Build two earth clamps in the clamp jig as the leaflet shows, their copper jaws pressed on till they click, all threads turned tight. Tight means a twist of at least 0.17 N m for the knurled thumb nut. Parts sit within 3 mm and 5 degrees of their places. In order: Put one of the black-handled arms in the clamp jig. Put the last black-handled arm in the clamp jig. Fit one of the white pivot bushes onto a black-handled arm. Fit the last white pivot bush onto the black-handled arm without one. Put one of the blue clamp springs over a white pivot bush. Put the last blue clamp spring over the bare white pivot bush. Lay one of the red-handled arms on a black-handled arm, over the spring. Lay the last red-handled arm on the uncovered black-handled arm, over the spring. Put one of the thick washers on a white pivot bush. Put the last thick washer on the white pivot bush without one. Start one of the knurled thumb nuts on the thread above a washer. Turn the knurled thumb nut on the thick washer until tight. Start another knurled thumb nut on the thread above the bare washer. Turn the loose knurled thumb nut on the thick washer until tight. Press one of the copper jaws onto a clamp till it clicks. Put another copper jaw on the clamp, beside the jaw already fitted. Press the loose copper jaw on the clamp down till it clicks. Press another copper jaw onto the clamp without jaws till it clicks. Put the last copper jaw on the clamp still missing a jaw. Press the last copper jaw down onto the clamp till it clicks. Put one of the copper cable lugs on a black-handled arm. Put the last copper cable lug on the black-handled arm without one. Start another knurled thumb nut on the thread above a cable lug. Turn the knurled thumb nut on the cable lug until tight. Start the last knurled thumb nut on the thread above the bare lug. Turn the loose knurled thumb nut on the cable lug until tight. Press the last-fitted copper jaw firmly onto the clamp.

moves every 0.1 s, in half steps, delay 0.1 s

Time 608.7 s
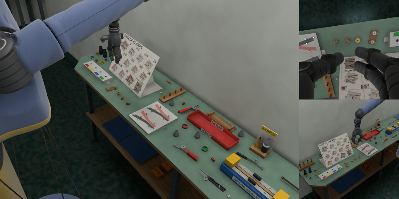C538 R447712611499600500450500587018t500479676i515520678m485520678e492578523

B493469568
B492467572
B491465576
B492464578
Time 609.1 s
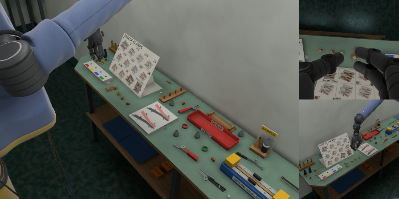C538 R418712614500600500432500574018t500479676i515520678m485520678e481578538

B492464580
B491464579
B491464579
B492465577
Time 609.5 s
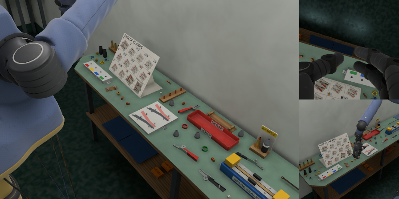C538 R385712609500600499416500555018t500479676i515520678m485520678e464578551

B492466574
B492468570
B493471565
B493474558
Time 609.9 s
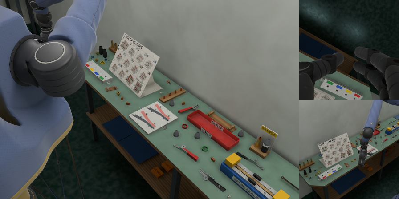C538 R358712599500600500406500535018t500479676i515520678m485520678e448578559

B494476552
B495480544
B495484536
B496487528
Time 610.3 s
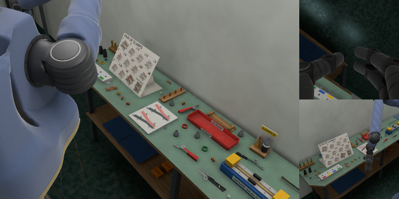C538 R342712589500600500402500522018t500479676i515520678m485520678e436578562

B498491519
B499496509
hold
hold
